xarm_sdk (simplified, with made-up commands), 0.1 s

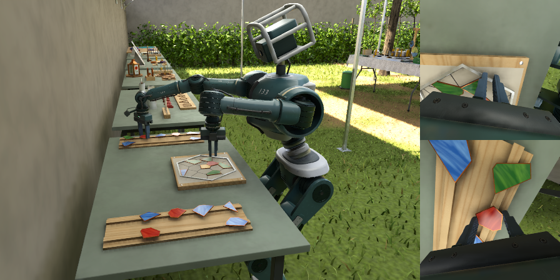R 588 -473 828, 0 -1 -100, 52 -85 1, 54. L 287 -109 835, 0 0 -100, -98 20 0, 13. Base. Camera 591 1256 1400, -20 -92 -34, -98 21 -1
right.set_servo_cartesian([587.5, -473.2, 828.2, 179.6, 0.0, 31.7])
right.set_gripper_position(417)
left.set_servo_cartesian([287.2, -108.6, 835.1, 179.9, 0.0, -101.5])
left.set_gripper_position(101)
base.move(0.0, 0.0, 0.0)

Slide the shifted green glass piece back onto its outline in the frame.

right.set_servo_cartesian([587.6, -473.2, 827.9, 179.6, 0.1, 31.7])
right.set_gripper_position(341)
left.set_servo_cartesian([287.5, -107.6, 842.1, 179.9, -0.1, -101.5])
left.set_gripper_position(410)
base.move(-0.1, 0.1, 0.0)
